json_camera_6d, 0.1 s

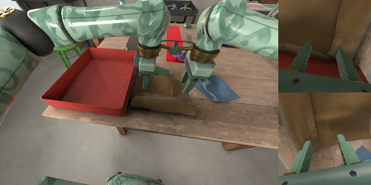R 183 -29 378, 0 63 78, 13 -77 62, 48. L 30 -48 393, 0 62 78, -14 78 -61, 48. Base. Head 8 52. Camera 365, 0 -62 -79
{"right": {"position": [0.183, -0.029, 0.378], "rotation": [-0.991, -0.108, 0.081, 0.135, -0.772, 0.622], "gripper": 0.048}, "left": {"position": [0.030, -0.048, 0.393], "rotation": [0.989, 0.116, -0.087, -0.145, 0.776, -0.614], "gripper": 0.048}, "base": [0.000, 0.000, 0.000], "head": [0.139, 0.906]}

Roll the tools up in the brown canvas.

{"right": {"position": [0.191, -0.045, 0.391], "rotation": [-0.991, -0.108, 0.082, 0.136, -0.774, 0.618], "gripper": 0.048}, "left": {"position": [0.027, -0.065, 0.406], "rotation": [0.989, 0.117, -0.088, -0.147, 0.781, -0.607], "gripper": 0.048}, "base": [0.000, 0.000, 0.000], "head": [0.140, 0.906]}
